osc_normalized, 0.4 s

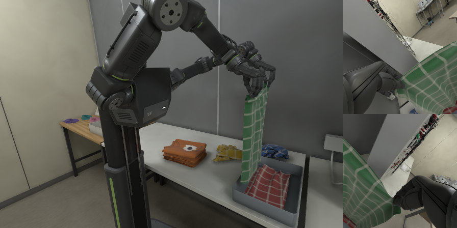R 495 84 448, 9 3 -100, 98 -18 9, 0, tips 15 34 105, 19 43 106, 5 40 105, -10 38 102, -23 40 92. L 543 307 461, 8 -2 -100, -97 21 -9, 0, tips 13 -42 104, 18 -48 107, 3 -37 105, -11 -38 102, -23 -40 91. Base. Camera 514 -581 547, -46 85 -25, 88 47 -6

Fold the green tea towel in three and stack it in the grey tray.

[0.000, 0.000, -0.009, 0.000, 0.000, 0.000, 1.00, 0.000, 0.000, 0.000, 0.000, 0.000, 0.000, 0.000, 0.000, 0.000, 0.000, 0.000, 0.000, 0.000, 0.000, 0.000, 0.001, 0.003, -0.009, 0.000, 0.000, 0.000, 1.00, 0.000, 0.000, 0.000, 0.000, 0.000, 0.000, 0.000, 0.000, 0.000, 0.000, 0.000, 0.000, 0.000, 0.000, 0.000, 0.000, 0.000, 0.000]
